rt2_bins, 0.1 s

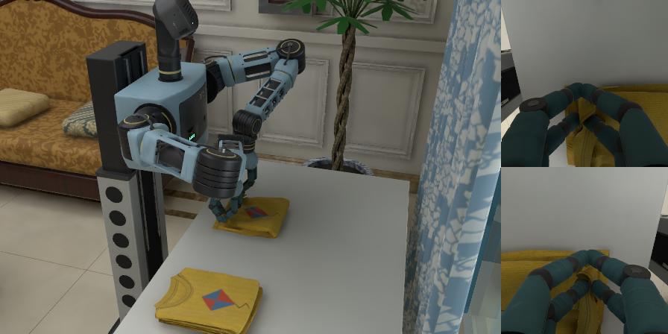R 230 -79 814, -8 0 -100, -100 1 8, 0, tips 19 -1 131, 19 8 132, -19 14 130, -19 -2 130. L 229 84 814, -8 0 -100, 100 -1 -8, 0, tips 18 2 131, 19 -7 132, -19 -11 131, -19 5 131. Base. Camera 637 -1226 1623, -25 85 -47, 96 28 0

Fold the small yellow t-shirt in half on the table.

0 128 128 125 128 128 128 255 128 128 128 128 128 128 128 128 128 128 128 128 128 128 125 128 128 128 255 128 128 128 128 128 128 128 128 128 128 128 128 128 128 128
